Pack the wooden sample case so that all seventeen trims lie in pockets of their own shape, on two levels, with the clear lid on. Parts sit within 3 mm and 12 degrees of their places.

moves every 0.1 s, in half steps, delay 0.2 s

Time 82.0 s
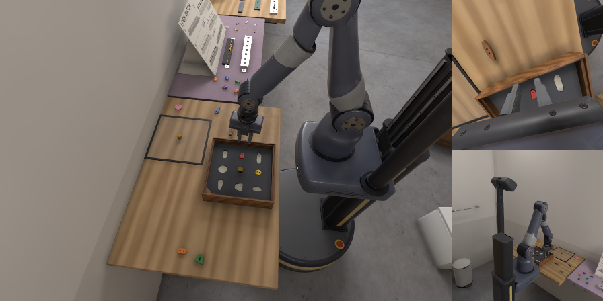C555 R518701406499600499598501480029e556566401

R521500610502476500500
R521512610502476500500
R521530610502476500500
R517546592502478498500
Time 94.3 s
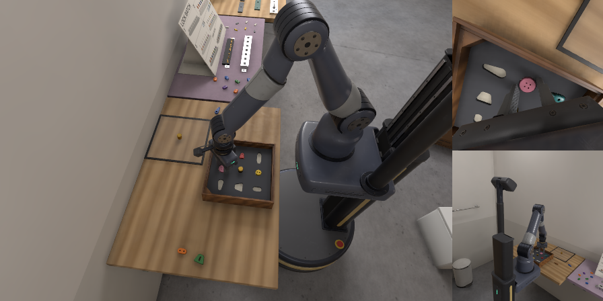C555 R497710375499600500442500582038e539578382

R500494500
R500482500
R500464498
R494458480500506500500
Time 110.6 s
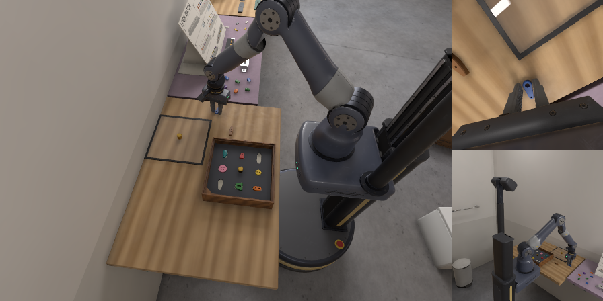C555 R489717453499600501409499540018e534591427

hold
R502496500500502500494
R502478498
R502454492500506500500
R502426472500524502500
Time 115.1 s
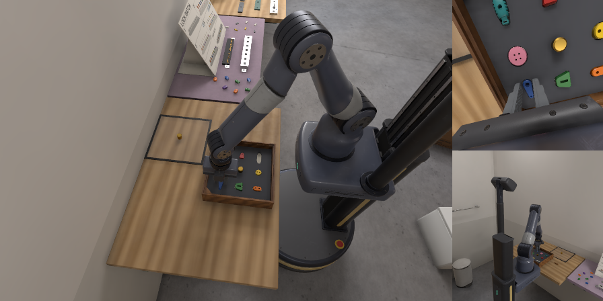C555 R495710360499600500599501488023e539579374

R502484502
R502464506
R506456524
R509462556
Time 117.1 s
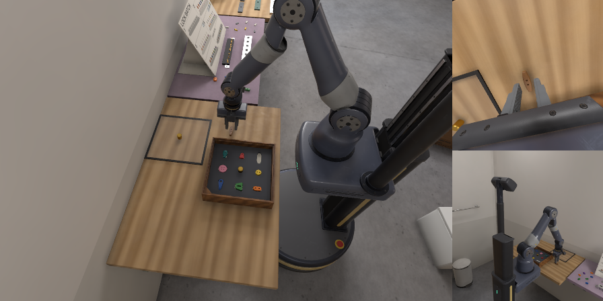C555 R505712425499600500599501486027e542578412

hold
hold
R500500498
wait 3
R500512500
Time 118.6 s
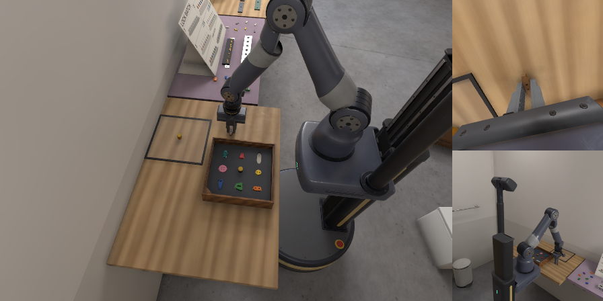C555 R505717425499600500599501486014e538581413

R506454492
R526428466
R547416436
R563442413500498500500
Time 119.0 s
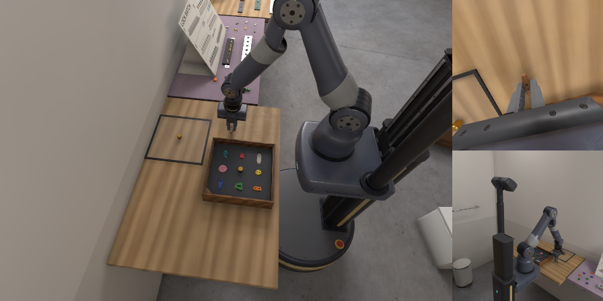C555 R507708421499600500599501486014e546574409

R573474399
R575494395
R573500399
R561512417
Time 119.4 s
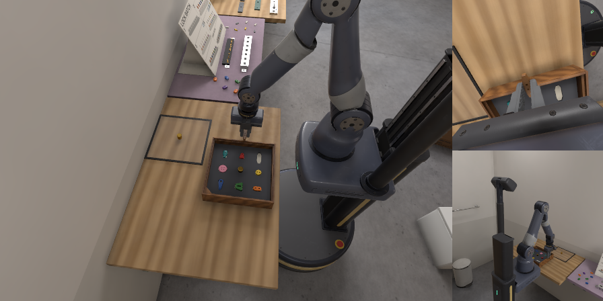C555 R522699401499600501599501487014e559565396

R545524438498498500500
R522540470
R510550490
R502538500
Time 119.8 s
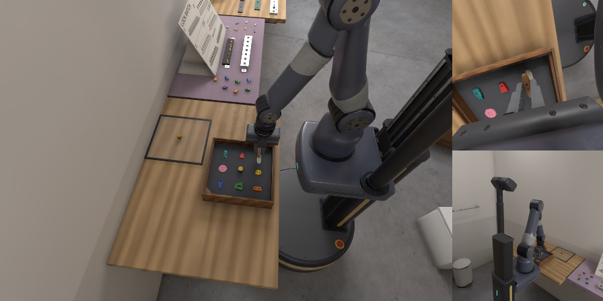C555 R531705387499600500599501488014e557565389

R500518500
hold
hold
hold
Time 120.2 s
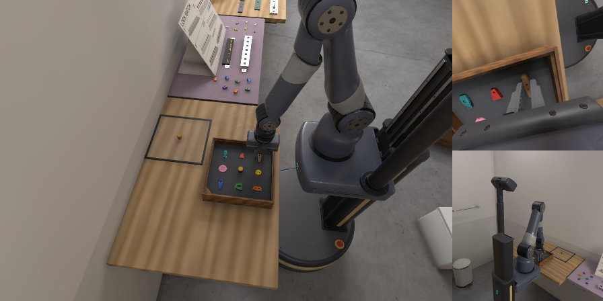C555 R531710387499600500599501488014e551569388

R502500502500500500510
R502500502500500500506
hold
R500498500
R500496500
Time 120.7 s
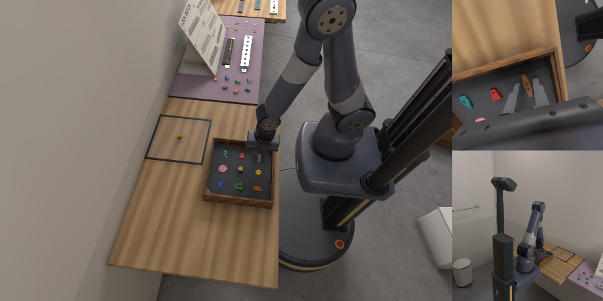C555 R532710387499600500599501488020e551569388

R500494500
R500484502
R498468502
R478464510500496500500
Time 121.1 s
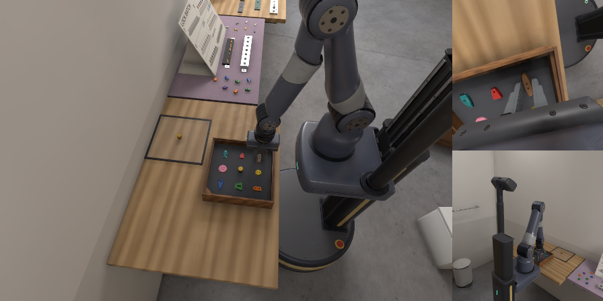C555 R532709387499600500599501488020e553568389

R444472521500490500500
R412482533500486500514
R392492539500482500500
R380498543500478500500
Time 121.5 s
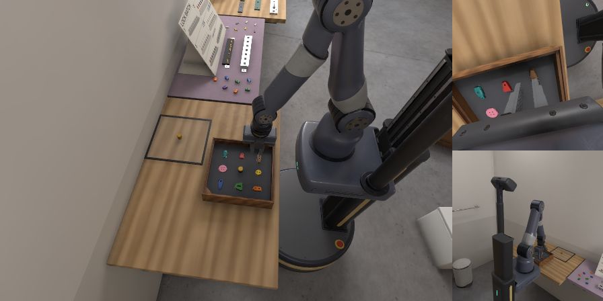C555 R523702390499600500600501493020e556566391

R378500545500478500500
R380500545500480500500
R382498543502480502500
R380498543502478502500
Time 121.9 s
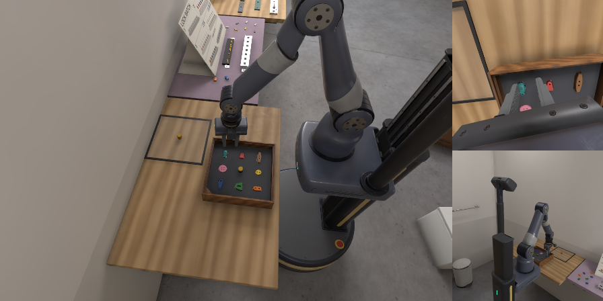C555 R497702399500600499600500508034e543574396

R378500545500478502500
R382504543500480502500
R384508543500480502500
R402518535500484502500
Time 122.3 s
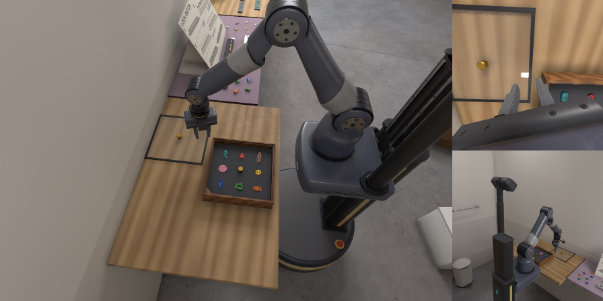C555 R471702408500600500597500524034e530586401

R436532523500490502500
R468530512500494502500
R490514506
hold
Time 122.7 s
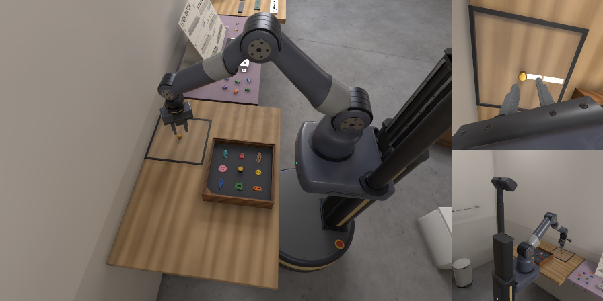C555 R453707415500600499594500534034e520599404

R502498500
hold
R500508500
R500526502
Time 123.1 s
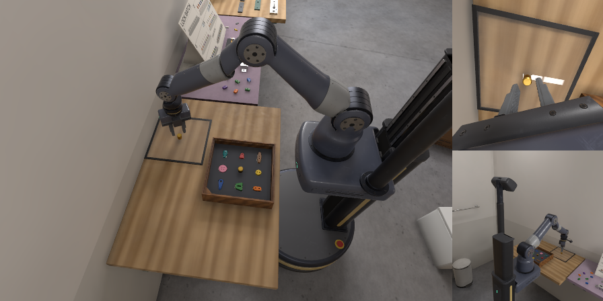C555 R452708415499600499594501535034e520600404

R502534502
R502528502
R502516500
hold
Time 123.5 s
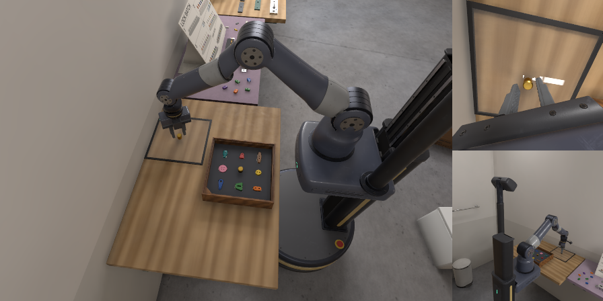C555 R452714416499600499594501535034e518603405

hold
R502498500500500500478
hold
hold
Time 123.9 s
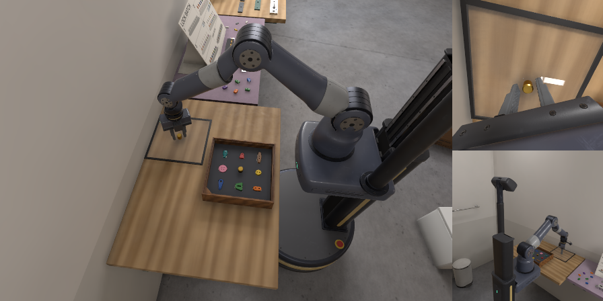C555 R452715416499600500594501535033e518604405

hold
R502496500
R502476500
R502452500500500500490
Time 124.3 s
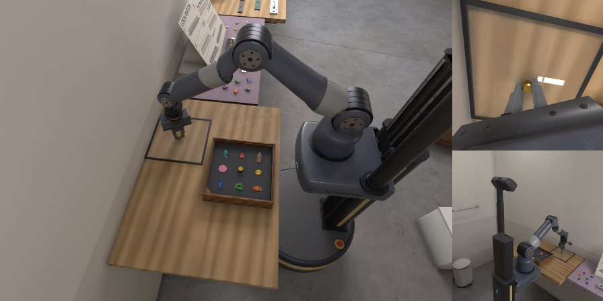C555 R452715416499600500594501535019e518604405

R502426500
R508418496
R528440482
R550472466
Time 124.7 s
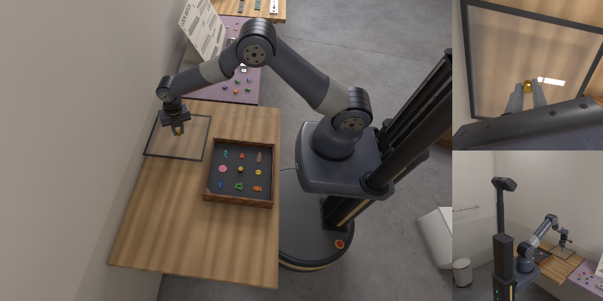C555 R452704415499600500594501535019e522596404

R568492455
R579496447
R583498445
R583498443
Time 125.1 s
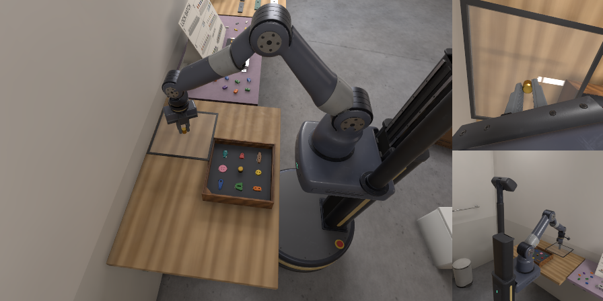C555 R463699407499600500594501535019e530585399

R583498445
R585496443
R583496445
R583498445
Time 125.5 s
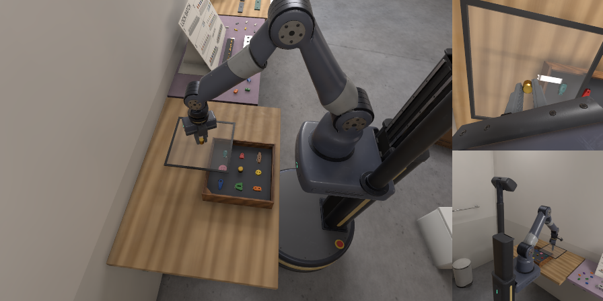C555 R481699395499600500594501535019e539577393

R581498447
R583498445
R581496445
R575496449498498502500
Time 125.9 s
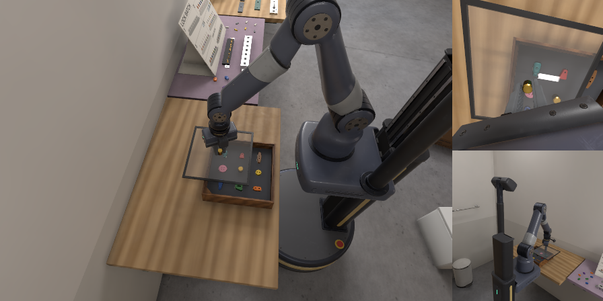C555 R499699383499600500594501534019e549570386

R554498463
R534498478498500502500
R516498492
hold
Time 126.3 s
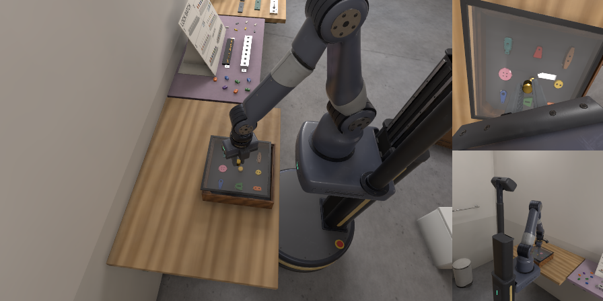C555 R512699373498600499594503535019e555567382

hold
hold
hold
hold
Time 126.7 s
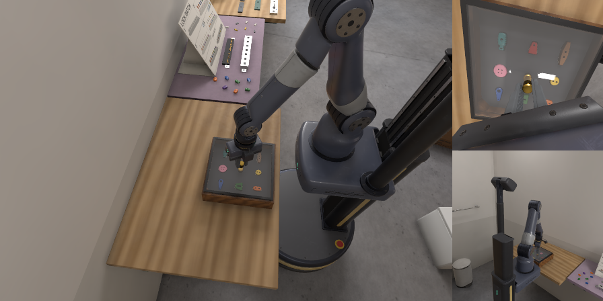C555 R513699372497600499594503535019e556567382

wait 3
R500498502
R500500502
R502504502
R502506502
R502506502
hold
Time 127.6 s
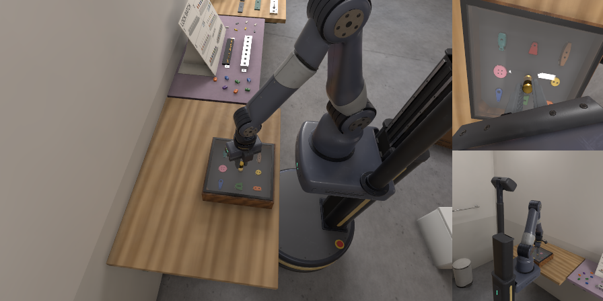C555 R513700372497600499594503535019e554567382

R504502502
R502504502
R502506502500500498500
R500504500502500496500
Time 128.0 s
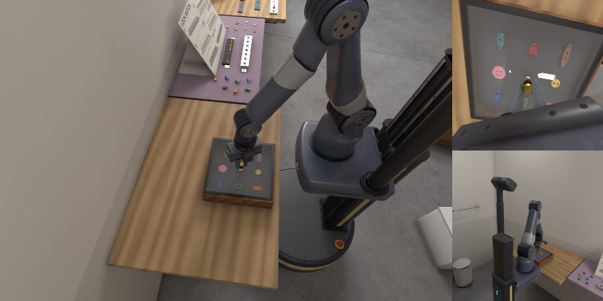C555 R513702373497600499594503535019e553568382

R500504500
R500504500
hold
R502504500
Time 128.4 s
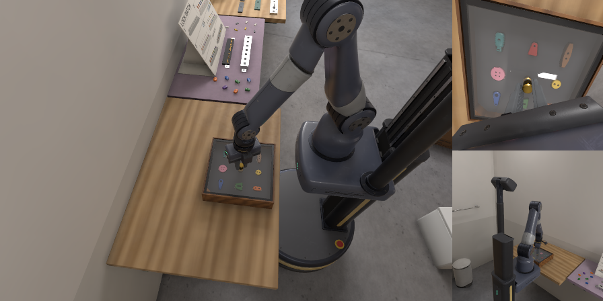C555 R513703372499600500594501535019e552569381

hold
hold
R500498500
hold
hold
R502498502
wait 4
R500498500
R500500500500500500511
R502502500
R502504502
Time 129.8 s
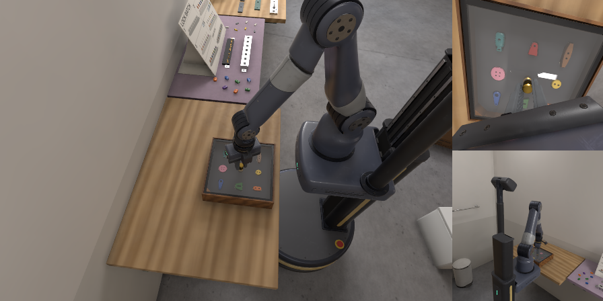C555 R513703372499600500594501535019e552569381

R502502502
hold
R502496500
R502482500
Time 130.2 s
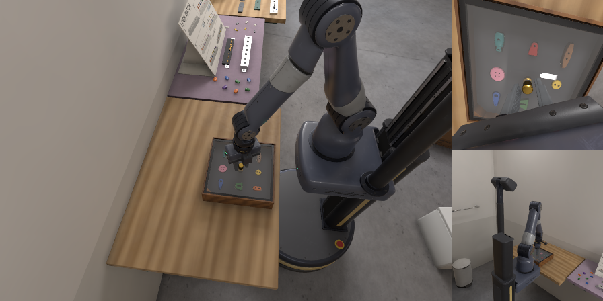C555 R513703372499600500594501535030e551569381

R502462502
R500438502500500500530
R500412502
R500398500
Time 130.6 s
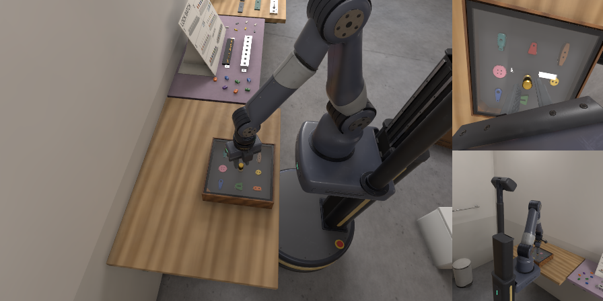C555 R513696372499600500594501535031e558566383

R502394502
R502412502
R500440502
R500468500
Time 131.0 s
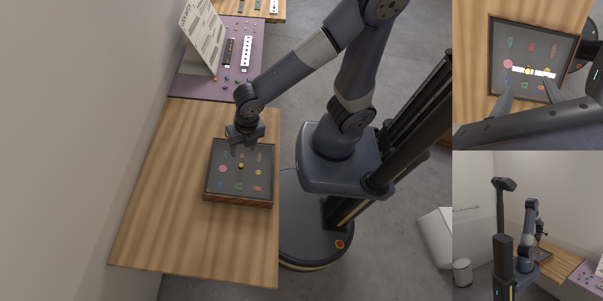C555 R514674372499600499594501535060e576559387

hold
hold
hold
R500498502
